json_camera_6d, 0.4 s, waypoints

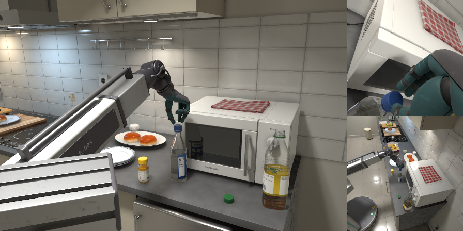R 14 18 1077, 3 97 26, 80 -18 57, 19, tips 15 31 122, 24 65 123, 6 65 123, -8 32 78, -18 32 70. Camera 565, -2 -96 -27
{"arm": {"position": [0.014, 0.018, 1.077], "rotation": [-0.600, -0.187, 0.777, 0.799, -0.176, 0.575], "gripper": 0.019, "thumb": [0.015, 0.031, 0.122], "index": [0.024, 0.065, 0.123], "middle": [0.006, 0.065, 0.123], "ring": [-0.008, 0.032, 0.078], "little": [-0.018, 0.032, 0.070]}}

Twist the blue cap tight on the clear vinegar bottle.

{"arm": {"position": [0.016, 0.018, 1.077], "rotation": [-0.996, 0.009, 0.088, 0.082, -0.265, 0.961], "gripper": 0.020, "thumb": [0.015, 0.030, 0.122], "index": [0.024, 0.064, 0.123], "middle": [0.006, 0.065, 0.123], "ring": [-0.009, 0.031, 0.077], "little": [-0.018, 0.032, 0.070]}}
